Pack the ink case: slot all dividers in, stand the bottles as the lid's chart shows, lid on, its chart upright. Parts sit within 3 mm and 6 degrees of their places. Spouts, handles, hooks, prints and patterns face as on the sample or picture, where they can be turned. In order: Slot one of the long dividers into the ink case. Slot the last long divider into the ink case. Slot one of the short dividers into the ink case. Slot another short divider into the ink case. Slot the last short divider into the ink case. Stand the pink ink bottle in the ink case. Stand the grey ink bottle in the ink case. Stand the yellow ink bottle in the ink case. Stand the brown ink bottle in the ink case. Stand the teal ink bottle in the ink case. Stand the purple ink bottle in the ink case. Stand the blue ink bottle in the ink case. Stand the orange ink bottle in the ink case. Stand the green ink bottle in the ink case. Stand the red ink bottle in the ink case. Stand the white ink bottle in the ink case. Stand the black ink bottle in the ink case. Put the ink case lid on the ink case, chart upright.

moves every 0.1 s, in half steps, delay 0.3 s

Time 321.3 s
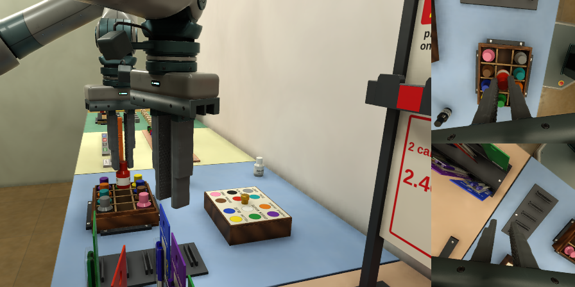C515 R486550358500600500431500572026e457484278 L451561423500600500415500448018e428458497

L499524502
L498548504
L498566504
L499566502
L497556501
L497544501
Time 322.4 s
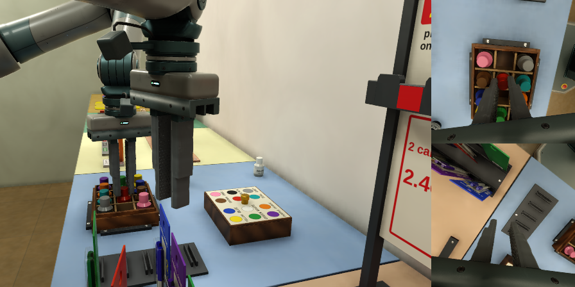C515 R486550358500600500431500572026e457484278 L451576423500600500415499447018e434467495

L497500501500500500510
L497500501500500500507
hold
hold
L496484503
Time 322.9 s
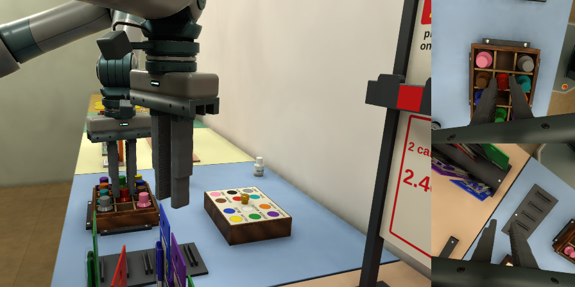C515 R486550358500600500431500572026e457484278 L450576423500600500415500447027e434467495

L498456504e484474505
L516444517500508500500
L548452543504520502500
L575472568505536503500
L593488585507548504500
L600494590508556502500
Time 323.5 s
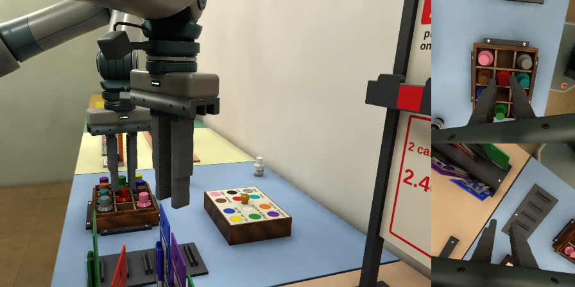C515 R486550358500600500431500572026e457484278 L451571424500600500414500448025e432463496

L601496591511560501500e503536524
L601496591512562499500e505532516
L600498590512562499500e507532513
L601498591510562498500e507532513
L602498589510564498500
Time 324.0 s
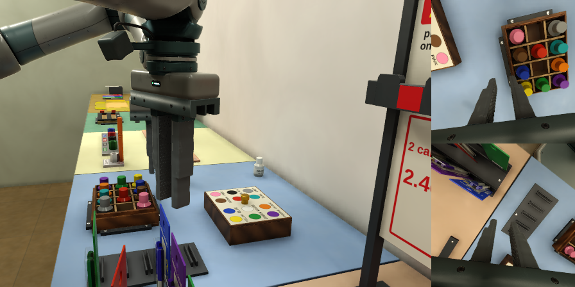C515 R486550359500600500431500572026e457484278 L470568440499600505402500480025e430470505

L602498589511564497500
L602498589512562495500
L601498591510562494500
L601498591511562492500
L601498591509562491500
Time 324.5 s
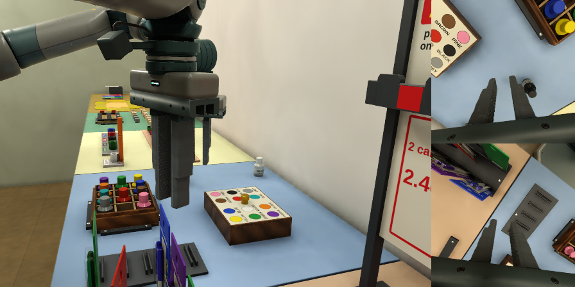C515 R486550358500600500431500572026e457484278 L493567459502599512403499526025e432477508

L602498589509562491500e509532500
L602500589507562490500
L603500588507562490500
L595504581506552492500
L582508572504536493500
